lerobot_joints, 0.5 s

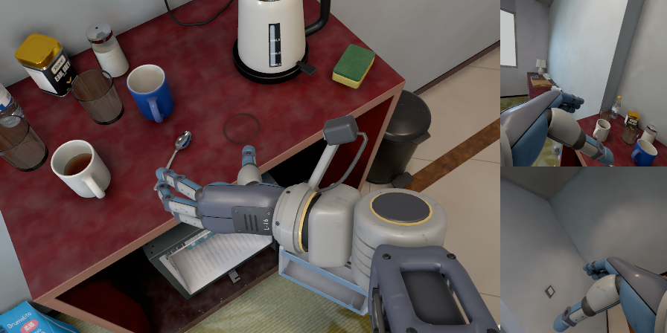R joints 14 -41 16 145 79 -34 19, 508 -190 1379, 100 3 -8, 4 -99 9, 81, tips 13 -10 103, 18 89 104, 3 90 105, -11 90 102. L joints -15 -21 4 145 94 -63 6, 535 204 1267, 87 18 -46, 13 -98 -14, 81, tips 13 10 103, 18 -89 104, 3 -89 105, -11 -90 102. Torso joints 585. Camera 300 195 1668, 48 -8 -87, -27 -96 -6
{"right_j1.pos": 13.7, "right_j2.pos": -41.3, "right_j3.pos": 16.3, "right_j4.pos": 145.1, "right_j5.pos": 78.8, "right_j6.pos": -33.7, "right_j7.pos": 19.3, "right_grip.pos": 100, "right_thumb_x.pos": 12.5, "right_thumb_y.pos": -10.3, "right_thumb_z.pos": 103.3, "right_index_x.pos": 17.8, "right_index_y.pos": 89.0, "right_index_z.pos": 104.3, "right_middle_x.pos": 3.3, "right_middle_y.pos": 89.6, "right_middle_z.pos": 105.3, "right_ring_x.pos": -10.6, "right_ring_y.pos": 89.9, "right_ring_z.pos": 102.2, "left_j1.pos": -15.4, "left_j2.pos": -21.3, "left_j3.pos": 4.1, "left_j4.pos": 144.7, "left_j5.pos": 94.4, "left_j6.pos": -62.9, "left_j7.pos": 5.5, "left_grip.pos": 100, "left_thumb_x.pos": 12.6, "left_thumb_y.pos": 10.3, "left_thumb_z.pos": 103.3, "left_index_x.pos": 17.8, "left_index_y.pos": -89.0, "left_index_z.pos": 104.3, "left_middle_x.pos": 3.4, "left_middle_y.pos": -89.5, "left_middle_z.pos": 105.3, "left_ring_x.pos": -10.6, "left_ring_y.pos": -90.1, "left_ring_z.pos": 102.1, "t1.pos": 584.6}

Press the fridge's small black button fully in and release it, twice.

{"right_j1.pos": 13.7, "right_j2.pos": -41.3, "right_j3.pos": 16.3, "right_j4.pos": 145.2, "right_j5.pos": 78.7, "right_j6.pos": -33.7, "right_j7.pos": 19.4, "right_grip.pos": 100, "right_thumb_x.pos": 12.5, "right_thumb_y.pos": -10.3, "right_thumb_z.pos": 103.3, "right_index_x.pos": 17.8, "right_index_y.pos": 89.0, "right_index_z.pos": 104.3, "right_middle_x.pos": 3.3, "right_middle_y.pos": 89.6, "right_middle_z.pos": 105.3, "right_ring_x.pos": -10.6, "right_ring_y.pos": 89.9, "right_ring_z.pos": 102.2, "left_j1.pos": -15.4, "left_j2.pos": -21.3, "left_j3.pos": 4.1, "left_j4.pos": 144.8, "left_j5.pos": 94.3, "left_j6.pos": -62.9, "left_j7.pos": 5.6, "left_grip.pos": 54, "left_thumb_x.pos": 61.6, "left_thumb_y.pos": -68.0, "left_thumb_z.pos": 74.6, "left_index_x.pos": 22.3, "left_index_y.pos": -117.9, "left_index_z.pos": 84.7, "left_middle_x.pos": 3.3, "left_middle_y.pos": -121.4, "left_middle_z.pos": 92.3, "left_ring_x.pos": -13.2, "left_ring_y.pos": -113.7, "left_ring_z.pos": 89.8, "t1.pos": 584.7}
